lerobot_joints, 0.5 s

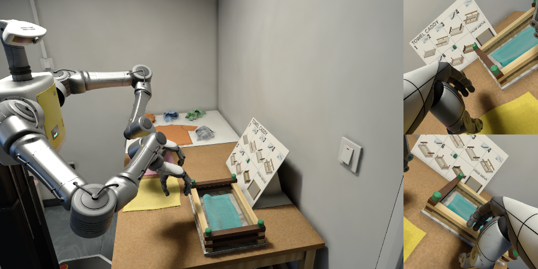R joints 43 52 -48 119 -148 82 -115, 559 -165 137, 3 0 -100, 100 0 3, 54, tips 13 16 134, 25 86 135, 7 86 135, -11 86 131. L joints 84 39 -111 123 28 -75 123, 562 36 138, 3 0 -100, -100 0 -3, 54, tips 13 -16 134, 25 -86 135, 6 -86 136, -11 -87 131. Torso joints 781. Base. Camera 492 -1099 771, 17 90 -39, 98 -20 -2
{"right_j1.pos": 42.9, "right_j2.pos": 52.1, "right_j3.pos": -48.3, "right_j4.pos": 118.8, "right_j5.pos": -147.6, "right_j6.pos": 81.9, "right_j7.pos": -114.8, "right_grip.pos": 52, "right_thumb_x.pos": 12.9, "right_thumb_y.pos": 15.8, "right_thumb_z.pos": 133.7, "right_index_x.pos": 25.2, "right_index_y.pos": 85.8, "right_index_z.pos": 134.9, "right_middle_x.pos": 6.9, "right_middle_y.pos": 86.0, "right_middle_z.pos": 134.9, "right_ring_x.pos": -11.2, "right_ring_y.pos": 86.4, "right_ring_z.pos": 131.3, "left_j1.pos": 83.6, "left_j2.pos": 38.9, "left_j3.pos": -110.6, "left_j4.pos": 123.4, "left_j5.pos": 28.2, "left_j6.pos": -75.4, "left_j7.pos": 123.1, "left_grip.pos": 52, "left_thumb_x.pos": 12.9, "left_thumb_y.pos": -15.8, "left_thumb_z.pos": 134.0, "left_index_x.pos": 24.7, "left_index_y.pos": -85.8, "left_index_z.pos": 135.3, "left_middle_x.pos": 6.3, "left_middle_y.pos": -86.2, "left_middle_z.pos": 135.5, "left_ring_x.pos": -11.2, "left_ring_y.pos": -86.6, "left_ring_z.pos": 131.0, "t1.pos": 780.6, "forward.pos": 0.0, "left.pos": 0.0, "turn_left.pos": 0.0}

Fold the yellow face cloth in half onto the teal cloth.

{"right_j1.pos": 43.7, "right_j2.pos": 41.0, "right_j3.pos": -54.0, "right_j4.pos": 124.4, "right_j5.pos": -155.0, "right_j6.pos": 94.9, "right_j7.pos": -106.8, "right_grip.pos": 52, "right_thumb_x.pos": 12.4, "right_thumb_y.pos": 15.7, "right_thumb_z.pos": 133.7, "right_index_x.pos": 25.2, "right_index_y.pos": 85.2, "right_index_z.pos": 134.9, "right_middle_x.pos": 6.9, "right_middle_y.pos": 86.0, "right_middle_z.pos": 134.8, "right_ring_x.pos": -11.2, "right_ring_y.pos": 85.7, "right_ring_z.pos": 131.3, "left_j1.pos": 78.2, "left_j2.pos": 49.1, "left_j3.pos": -116.0, "left_j4.pos": 134.0, "left_j5.pos": 17.6, "left_j6.pos": -77.0, "left_j7.pos": 124.7, "left_grip.pos": 52, "left_thumb_x.pos": 12.5, "left_thumb_y.pos": -15.7, "left_thumb_z.pos": 134.0, "left_index_x.pos": 24.7, "left_index_y.pos": -86.0, "left_index_z.pos": 135.3, "left_middle_x.pos": 6.3, "left_middle_y.pos": -86.2, "left_middle_z.pos": 135.5, "left_ring_x.pos": -11.1, "left_ring_y.pos": -86.8, "left_ring_z.pos": 131.0, "t1.pos": 780.1, "forward.pos": 0.0, "left.pos": 0.0, "turn_left.pos": 0.0}
